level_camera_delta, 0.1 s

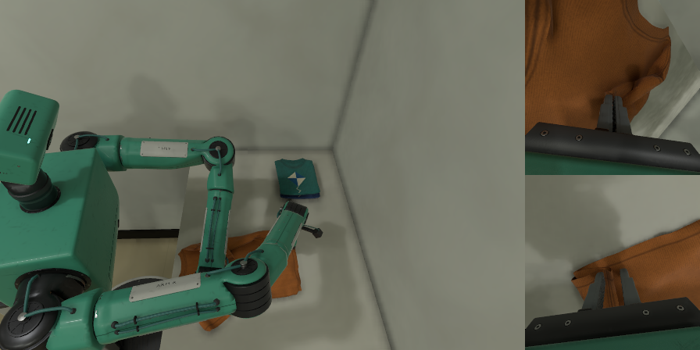R 128 1000 577, -2 100 5, -16 4 -99, 24. L -132 985 479, -6 81 59, -32 -57 75, 2. Base. Camera 1018, 3 73 68, 100 -4 0

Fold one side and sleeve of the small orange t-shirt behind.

R500500500500500500491 L500500500500500500503 B500500500
